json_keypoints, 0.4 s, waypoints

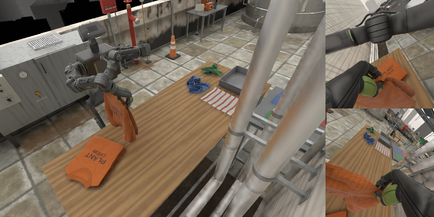R 613 -175 409, -1 -7 -100, 27 96 -7, 3, tips 18 40 124, 25 57 126, 4 58 126, -13 52 122, -28 52 109. L 407 -167 407, 1 -8 -100, -21 97 -8, 3, tips 15 -44 122, 21 -61 126, 4 -63 125, -12 -58 122, -27 -57 109. Base. Camera 1352 -578 1113, -52 51 -68, 72 69 -4
{"right": {"points": [615.3, -166.5, 528.5, 610.3, -185.9, 409.6, 616.6, -163.8, 408.0], "thumb": [17.9, 39.8, 123.5], "index": [25.1, 57.2, 125.8], "middle": [4.5, 58.5, 126.0], "ring": [-13.1, 52.1, 121.9], "little": [-28.0, 52.1, 109.0]}, "left": {"points": [405.9, -157.5, 526.2, 404.6, -156.0, 405.7, 409.5, -178.5, 407.5], "thumb": [15.1, -43.8, 121.6], "index": [21.3, -61.1, 125.5], "middle": [3.7, -62.7, 125.4], "ring": [-12.3, -58.5, 122.0], "little": [-27.3, -57.4, 109.1]}, "base": [0.0, 0.0, 0.000]}

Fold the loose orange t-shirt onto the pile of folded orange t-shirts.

{"right": {"points": [615.7, -168.2, 528.4, 611.1, -186.1, 409.4, 616.6, -166.9, 408.0], "thumb": [19.1, 67.6, 110.3], "index": [20.3, 39.1, 117.8], "middle": [4.8, 48.6, 121.3], "ring": [-12.5, 51.0, 121.5]}, "left": {"points": [405.8, -158.8, 527.0, 404.8, -158.7, 406.6, 409.0, -178.2, 408.2], "thumb": [18.1, -65.8, 110.5], "index": [20.3, -44.5, 119.3], "middle": [4.3, -53.1, 121.4], "ring": [-12.1, -56.1, 121.2], "little": [-27.2, -57.3, 109.1]}, "base": [-2.9, -67.8, 0.041]}
